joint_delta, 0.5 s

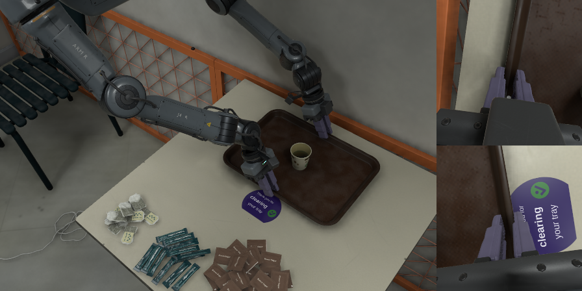R joints 33 -8 -85 41 -9 -47 -92, 454 99 776, 44 6 -90, 10 -100 -2, 16. L joints -10 16 5 76 -19 -39 23, 424 389 776, 44 3 -90, 11 -99 2, 16. Torso joints 612. Base. Camera 985 -500 1879, -52 41 -75, 68 73 -7

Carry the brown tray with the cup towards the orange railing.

R500495502492496499499528 L499500492502513496495528 B500500500
